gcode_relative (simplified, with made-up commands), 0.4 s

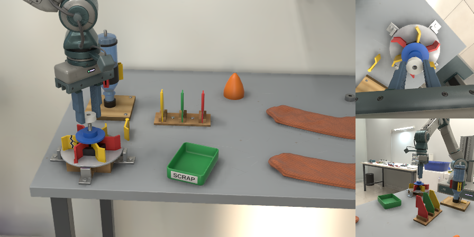R 495 -92 113, 0 -1 -100, -67 -74 0, 29. Camera 751 -1093 678, -6 87 -49, 100 7 0

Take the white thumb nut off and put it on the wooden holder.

G91 G1 X-36.1 Y45.3 Z-20.0 A0.0 B-0.1 C-12.9 S19.4
